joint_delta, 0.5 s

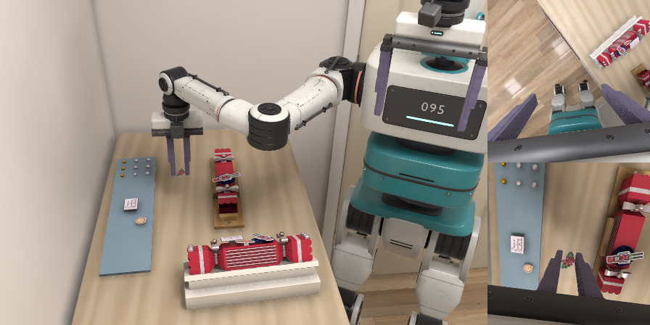R joints 91 8 87 105 -90 -92 37, 264 -590 111, 2 -1 -100, -51 86 -2, 25. L joints 149 0 -109 60 149 -106 58, 372 -13 458, 0 0 -100, 0 -100 0, 128. Torso joints 379. Base. Camera 1179 25 856, -76 -35 -55, -42 91 0

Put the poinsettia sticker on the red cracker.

R493483503714488501308495 L500501500503500502501500 T501
